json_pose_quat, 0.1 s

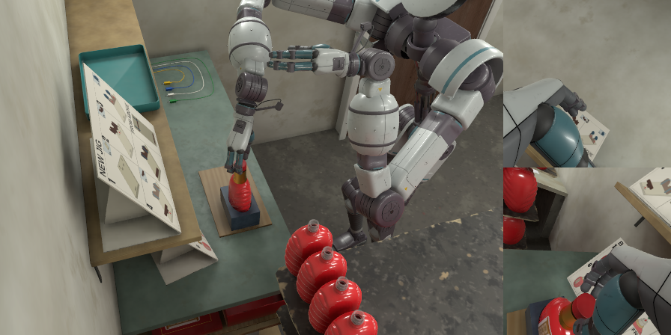R 735 -27 1076, 0 -1 -100, 80 60 -1, 46, tips 22 25 153, 34 91 154, 9 91 154. L 633 24 1493, 61 -78 -14, -77 -54 -35, 119, tips 21 14 152, 30 -130 154, 6 -130 154. Base. Camera 1239 911 2188, -34 -59 -73, -88 48 3
{"right": {"position": [0.735, -0.027, 1.076], "rotation": [0.002, 0.448, 0.894, -0.006], "gripper": 0.046, "thumb": [0.022, 0.025, 0.153], "index": [0.034, 0.091, 0.154], "middle": [0.009, 0.091, 0.154]}, "left": {"position": [0.633, 0.024, 1.493], "rotation": [0.176, 0.610, -0.446, 0.631], "gripper": 0.119, "thumb": [0.021, 0.014, 0.152], "index": [0.030, -0.130, 0.154], "middle": [0.006, -0.130, 0.154]}, "base": [0.000, 0.000, 0.000]}

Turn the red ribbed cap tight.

{"right": {"position": [0.737, -0.027, 1.075], "rotation": [0.000, 0.332, 0.943, -0.003], "thumb": [0.021, 0.024, 0.153], "middle": [0.009, 0.092, 0.154]}, "left": {"position": [0.634, 0.024, 1.492], "rotation": [0.176, 0.611, -0.445, 0.631]}}
